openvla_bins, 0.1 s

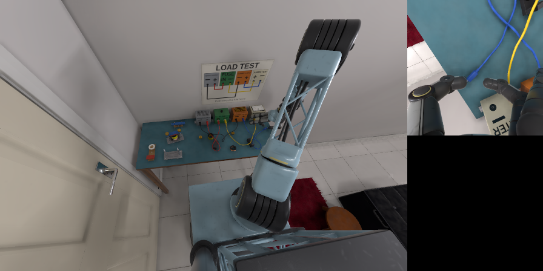R 468 -65 1054, -19 50 84, -94 -35 -1, 32, tips 0 -29 158, 30 125 157, 0 26 160, -30 125 157. Camera 1665, 0 -56 -83

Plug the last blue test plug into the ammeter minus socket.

128 129 129 129 128 127 53 128 128 128 128 128 128 128 128 128 128 128 128
